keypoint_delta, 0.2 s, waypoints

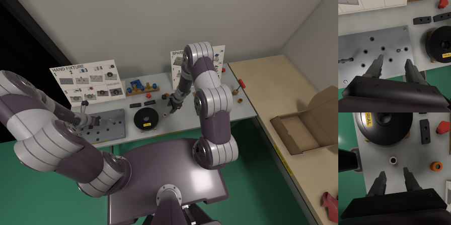R 11 776 431, -31 95 -1, -27 -8 96, 48. L -422 717 312, 6 92 38, 99 0 -15, 60. Base. Camera 882, 0 89 46, 100 0 0

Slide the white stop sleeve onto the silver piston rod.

R467521493475492499503500504 L500500500 B500500500
